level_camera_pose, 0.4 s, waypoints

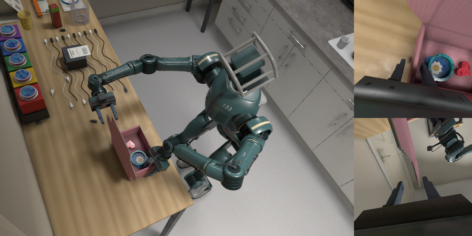R -103 1150 700, 42 1 -91, 91 -5 42, 50. L 93 1364 567, -39 90 -21, -48 0 88, 40. Base. Camera 1415, 14 83 53, 99 -17 0
R474788425542501409591495542050 L523841392461590479452500588040 B500500500

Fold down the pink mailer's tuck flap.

R474787425542501409591495542000 L523841392461590479452500588000
